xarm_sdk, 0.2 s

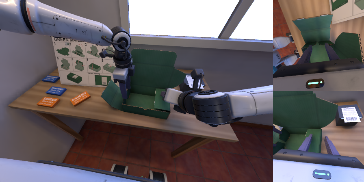R 465 -109 890, 71 10 -70, -6 -98 -21, 56. L 470 111 883, 2 0 -100, 100 -6 2, 59. Base. Head 8 47. Camera 148 11 1244, 68 10 -73, 14 -99 0
right.set_servo_cartesian([465.3, -109.4, 890.3, -163.7, -43.1, -15.0])
right.set_gripper_position(370)
left.set_servo_cartesian([470.4, 110.8, 883.4, 178.8, -0.1, 86.6])
left.set_gripper_position(390)
base.move(0.0, 0.0, 0.0)
head.move(8.1, 47.0)

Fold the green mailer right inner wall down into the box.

right.set_servo_cartesian([464.9, -99.9, 872.3, -168.2, -44.4, -11.8])
right.set_gripper_position(316)
left.set_servo_cartesian([468.4, 111.5, 876.5, 179.1, -0.1, 86.6])
left.set_gripper_position(392)
base.move(-0.1, 0.1, 0.0)
